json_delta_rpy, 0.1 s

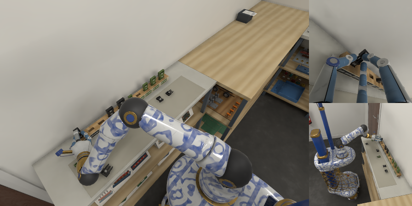R 659 252 65, 92 -26 -27, -12 -89 44, 19, tips 0 -19 147, 13 6 148, -10 16 151. Base. Camera 101 283 793, 45 -45 -77, -73 -69 -2

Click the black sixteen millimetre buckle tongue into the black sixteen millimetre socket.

{"arm": {"position": {"x": 0.0, "y": 0.0, "z": 1.5}, "grip": 0.11}}
